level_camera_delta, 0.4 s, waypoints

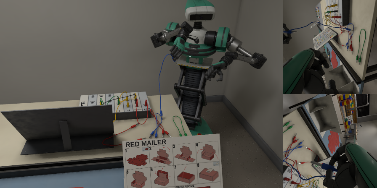R 188 532 1420, -57 82 -4, 6 -1 -100, 2, tips 18 34 106, 18 57 107, 6 45 63, -10 43 56, -22 42 51. L 451 658 1376, -14 57 -81, 99 1 -16, 18, tips 17 -24 106, 17 -70 107, 7 -44 74, -10 -41 66, -21 -39 59. Base. Camera 924, 0 48 88, 100 0 0

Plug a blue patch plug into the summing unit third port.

R500457504497476520499t500507496i501493496m500500500r500500500l501499501 L448515548496528503500t500500500i500500500m500500500r500500500l500500500 B500500500
